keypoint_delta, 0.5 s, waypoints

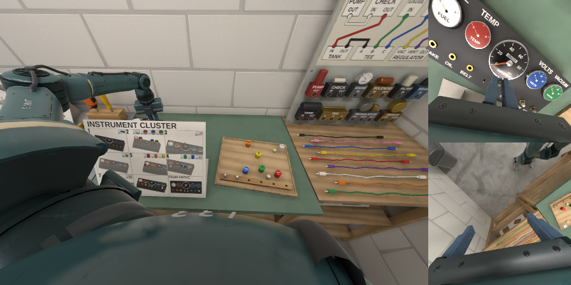R 553 133 -81, 0 100 0, -86 0 52, 110. L -290 466 567, 0 100 0, 97 0 23, 10. Base. Head 31 47. Camera 579, 0 73 68, 100 0 0

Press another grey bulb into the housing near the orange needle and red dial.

L426523477490501498510501501 B500500500 E500500
